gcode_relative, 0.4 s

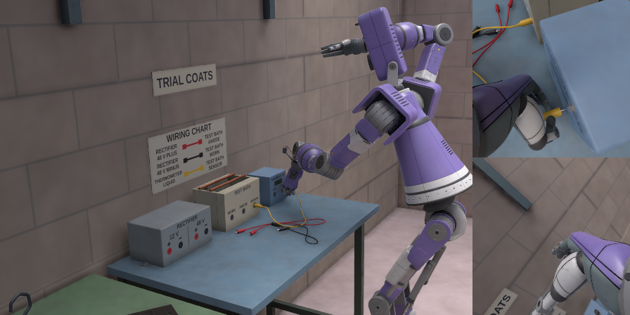R 389 -89 681, 77 61 -16, 61 -79 -6, 96, tips 15 -12 123, 21 106 124, 4 106 125, -13 107 122. L 566 -48 39, 32 -46 -83, 4 -87 50, 2, tips 17 -35 106, 18 -57 107, 6 -46 63, -10 -43 56. Base. Camera -595 2048 784, 55 -80 -23, -83 -56 -5

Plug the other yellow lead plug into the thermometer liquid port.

T2 G91 G1 X6.5 Y0.6 Z0.1 A0.0 B-3.7 C2.4 S0.0
T2 M100 (thumb) 1.1 -4.8 -4.0
T2 M100 (index) 0.9 4.0 -4.0
